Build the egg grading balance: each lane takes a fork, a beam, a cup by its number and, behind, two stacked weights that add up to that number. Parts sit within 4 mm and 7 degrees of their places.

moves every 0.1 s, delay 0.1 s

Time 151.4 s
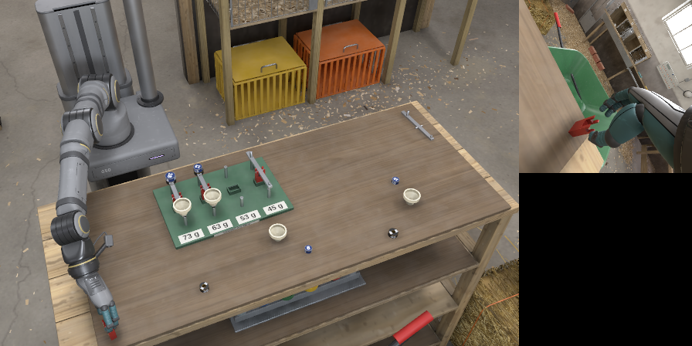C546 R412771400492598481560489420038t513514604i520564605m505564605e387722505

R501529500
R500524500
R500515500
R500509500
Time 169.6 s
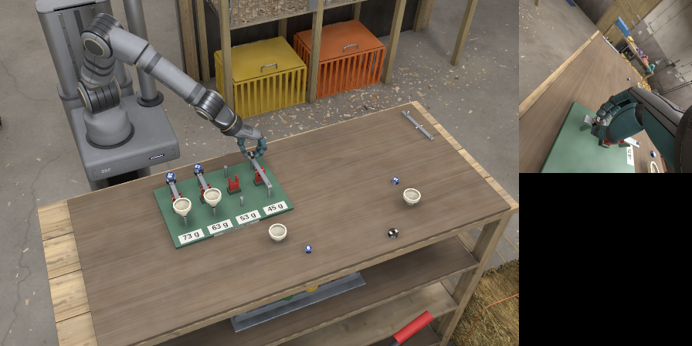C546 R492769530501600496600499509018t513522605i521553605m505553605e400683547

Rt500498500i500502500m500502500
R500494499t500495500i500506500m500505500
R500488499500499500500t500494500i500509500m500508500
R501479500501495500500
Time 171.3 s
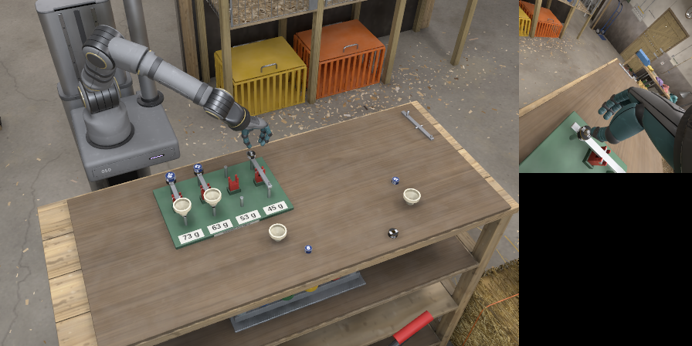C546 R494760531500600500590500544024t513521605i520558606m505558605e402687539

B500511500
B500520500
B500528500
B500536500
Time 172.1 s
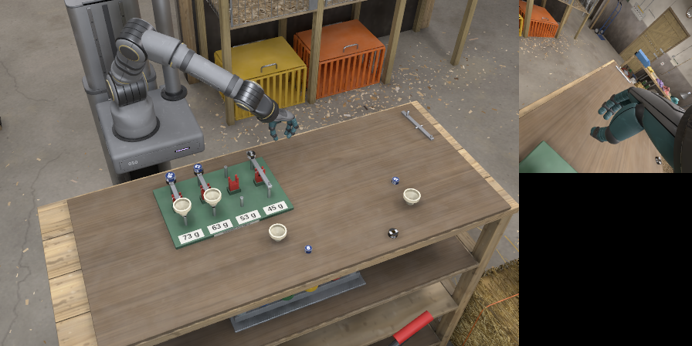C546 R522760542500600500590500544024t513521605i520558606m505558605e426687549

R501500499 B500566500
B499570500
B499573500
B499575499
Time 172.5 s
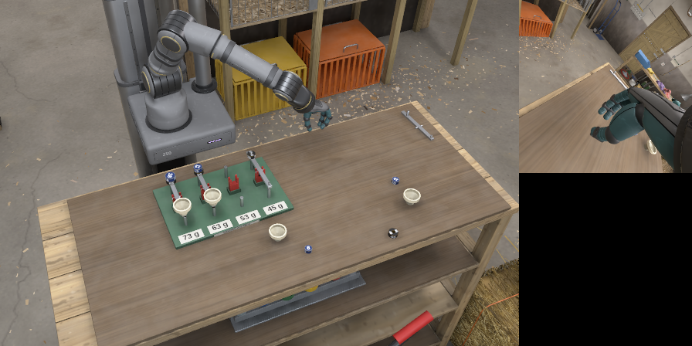C546 R545760552500600500590500544024t513521605i520558606m505558605e453687560

B500576499
B500576499
B499575500
B499573500
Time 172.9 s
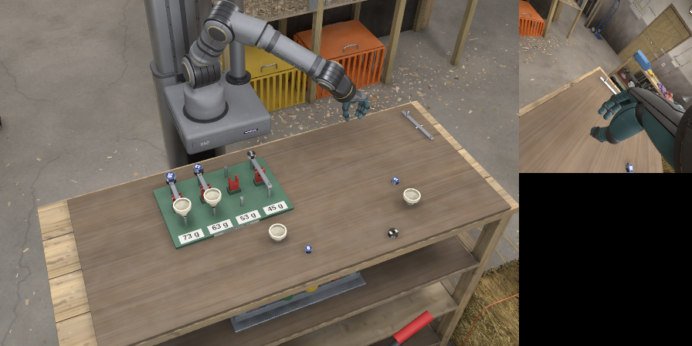C546 R574760563500600500590500544024t513521605i520558606m505558605e481687571

B499570500
B500566499
B500562499
B500557500
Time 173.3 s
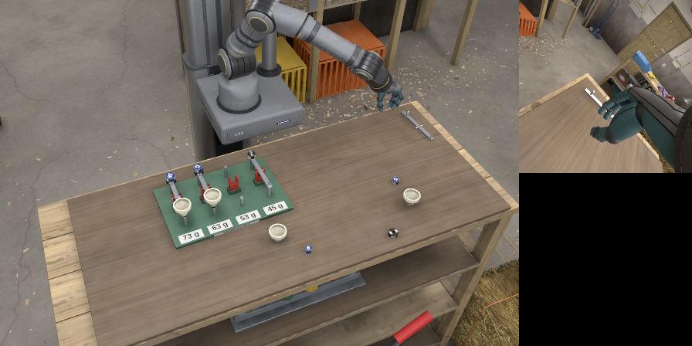C546 R599760573500600500590500543024t513521605i520558606m505558605e507687582

B499551500
B499544500
B500537499
B500529500
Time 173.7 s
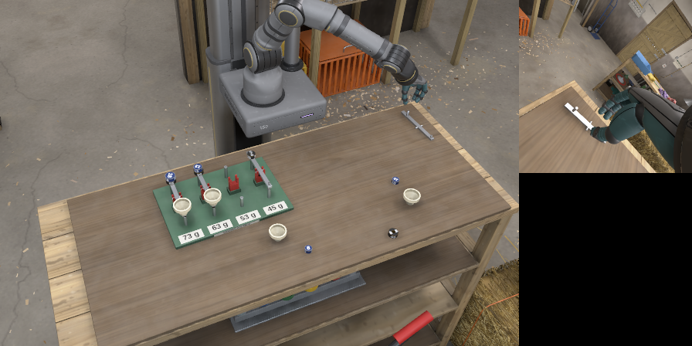C546 R617760580500600500590500543024t513521605i520558606m505558605e524687589

B500521500
B500513500
hold
hold
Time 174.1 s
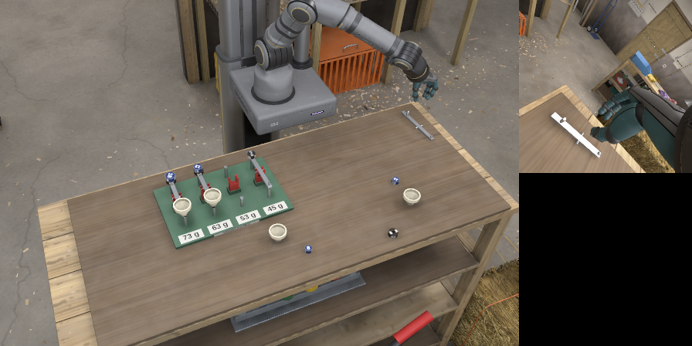C546 R623760582500600500590500543024t513521605i520558606m505558605e530687591

hold
hold
hold
hold
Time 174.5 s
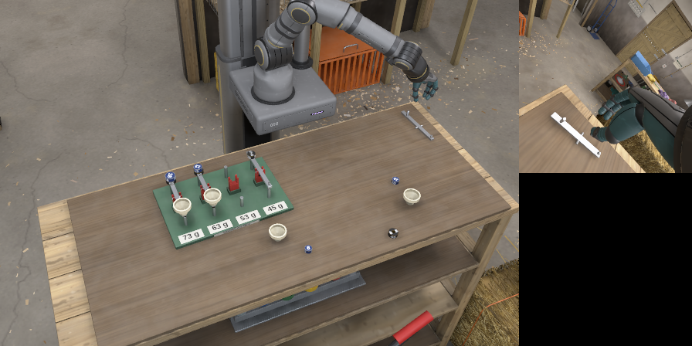C546 R622760582500600500590500543024t513521605i520558606m505558605e530687591

hold
R497504503500499500500
R496509506
R496520506
R497529504500499500500
R498539501
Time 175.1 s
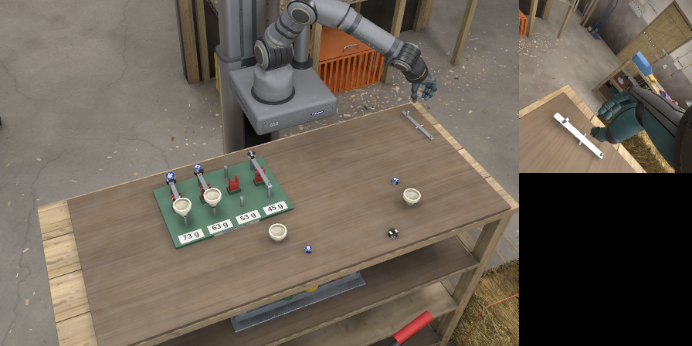C546 R622764584500600500590500544024t513521605i520558606m505558605e530687590

R499544500
R499545500
R499543500
R499534500
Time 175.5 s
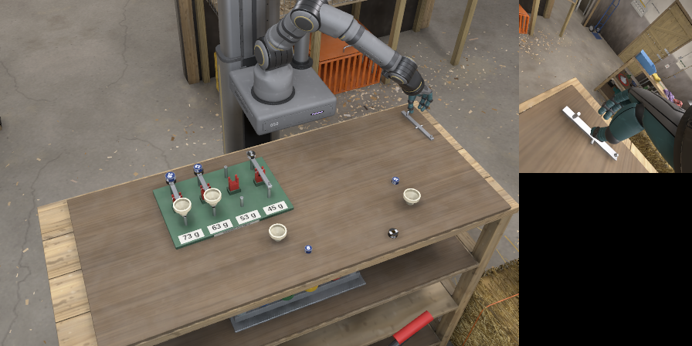C546 R622776584500600500589500545024t513521605i520558606m505558605e533692585

R499524500
R499514499
hold
R499503499
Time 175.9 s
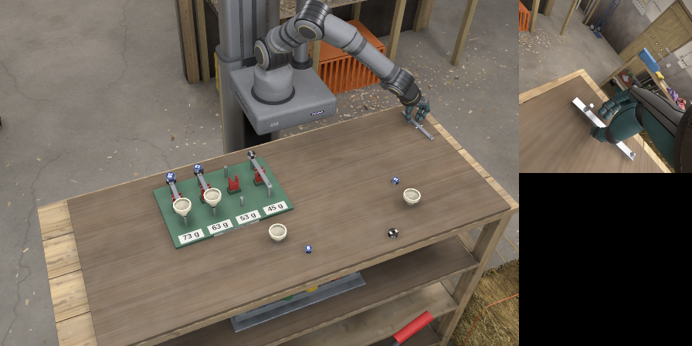C546 R621784584500600500589500545024t513521605i520558606m505558605e535695582

hold
Rt499503500i500496500m500497500
Rt499505500i500494500m500495500
R500501500
Rt500506500i500493499m500495500
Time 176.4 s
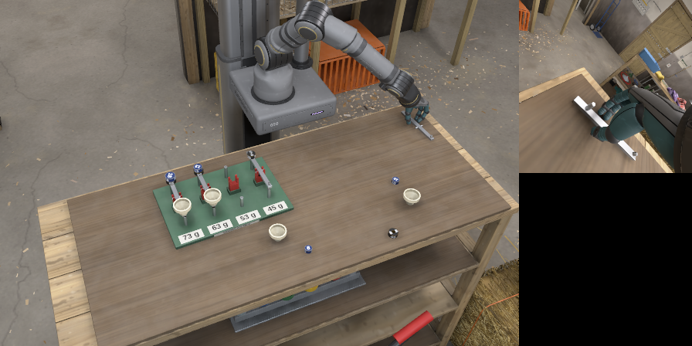C546 R621784584500600500590500545019t513524605i520556606m505555605e535695582

Rt500505500i500492499m500495500
Rt500505500i500492499m500495500
Rt500506500i500494500m500495500
Rt500502499i500499499m500499499
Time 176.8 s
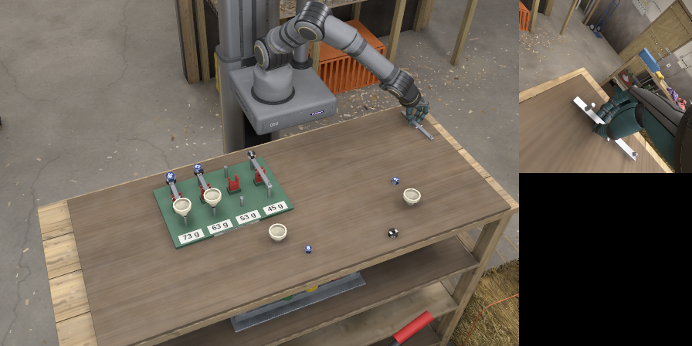C546 R621784584500600500590500545009t512528605i520549606m505550606e535695582

Rt501510497i499496498m500497498
Rt502517493i498493496m500494496
Rt502521492i498491497m499492496
hold
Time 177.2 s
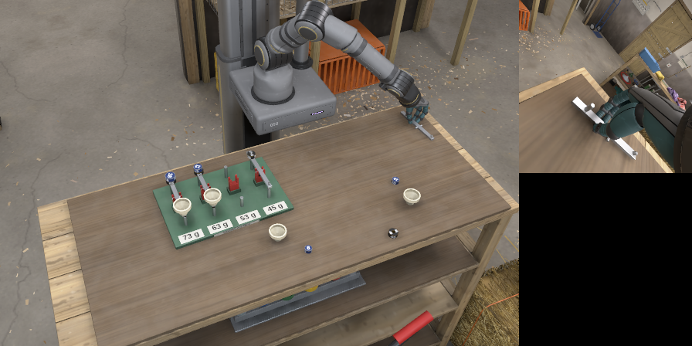C546 R621785584500600500590500545007t513529605i520548605m506549605e535695582

Ri498491497m499492496
hold
hold
R499494499m500492497
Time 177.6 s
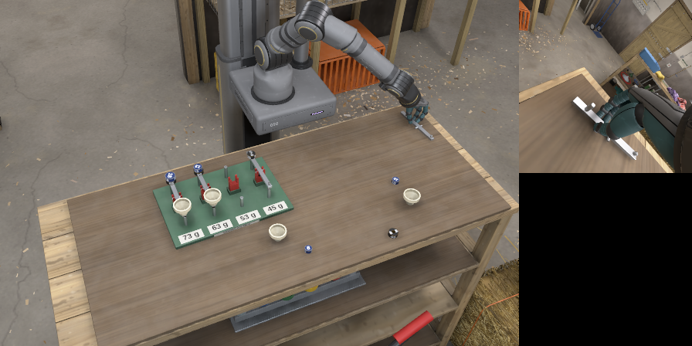C546 R621785584500600500590500545007t512529605i520548605m505549605e535695583

R497486497
R488471489
R478458480
R464449468500501500500
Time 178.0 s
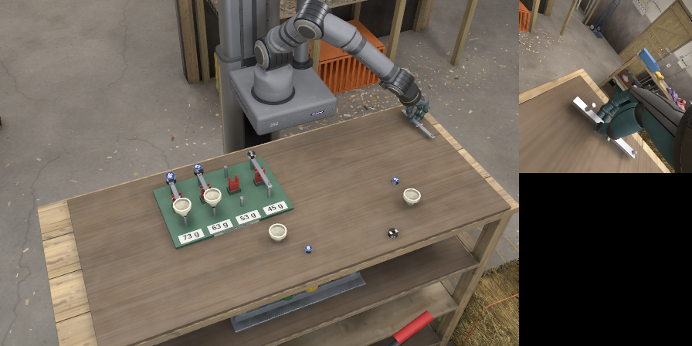C546 R620780583500600500589500545007t512529604i520548605m506549605e531692584

R454446460
R445452454500501500500
R440462451
R436476451
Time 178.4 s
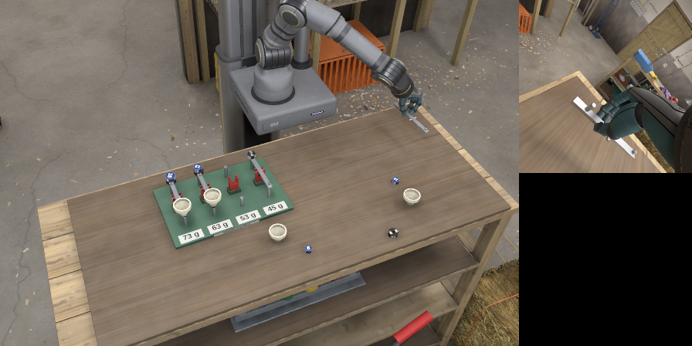C546 R607765571500600500590500544007t512529604i520548605m506549605e520685590

R432487450501501500500
R429494451
R426498451500501501500
R423499453500501501500
